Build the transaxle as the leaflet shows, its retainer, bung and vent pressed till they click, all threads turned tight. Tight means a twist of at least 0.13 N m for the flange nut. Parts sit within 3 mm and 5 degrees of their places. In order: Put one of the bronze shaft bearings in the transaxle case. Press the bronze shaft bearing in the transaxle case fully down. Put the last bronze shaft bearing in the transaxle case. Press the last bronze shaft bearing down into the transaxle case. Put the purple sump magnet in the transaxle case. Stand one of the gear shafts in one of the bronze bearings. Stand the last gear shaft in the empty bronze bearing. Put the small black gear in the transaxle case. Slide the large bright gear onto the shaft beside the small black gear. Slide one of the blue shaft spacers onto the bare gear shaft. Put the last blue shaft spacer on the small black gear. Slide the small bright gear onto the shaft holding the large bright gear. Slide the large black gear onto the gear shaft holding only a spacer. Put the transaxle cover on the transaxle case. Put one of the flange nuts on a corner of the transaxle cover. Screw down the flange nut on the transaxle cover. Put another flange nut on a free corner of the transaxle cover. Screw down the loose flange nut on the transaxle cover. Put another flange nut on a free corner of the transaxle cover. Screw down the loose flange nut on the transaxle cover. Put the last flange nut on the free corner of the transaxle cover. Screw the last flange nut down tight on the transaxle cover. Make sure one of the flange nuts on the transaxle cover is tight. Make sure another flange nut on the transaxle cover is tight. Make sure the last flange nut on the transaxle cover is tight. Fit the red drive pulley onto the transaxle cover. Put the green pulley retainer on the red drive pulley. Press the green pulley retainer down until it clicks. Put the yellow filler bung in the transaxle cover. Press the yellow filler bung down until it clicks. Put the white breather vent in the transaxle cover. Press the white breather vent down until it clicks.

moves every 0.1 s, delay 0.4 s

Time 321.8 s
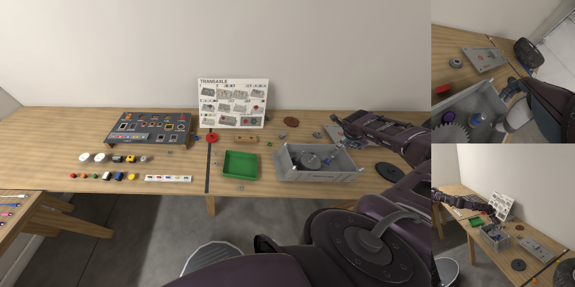C549 R638621350500600500597500524040t512513604i520566605m505566605r492534555l482533550e604552281 E480550

B505509500
B511519500
B517530500
B522539501
B526546501
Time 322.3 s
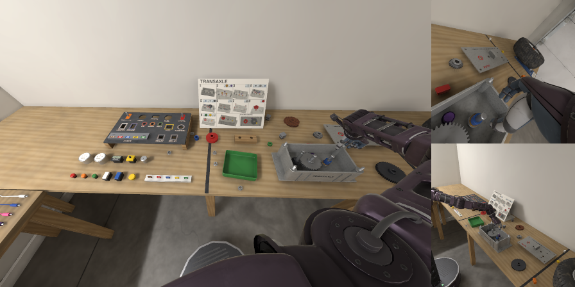C549 R638621350499600500597501524040t512513604i520566605m505566605r492534555l482533550e604552281 E480550

B530551501
B531554500
B533557500
B533557501
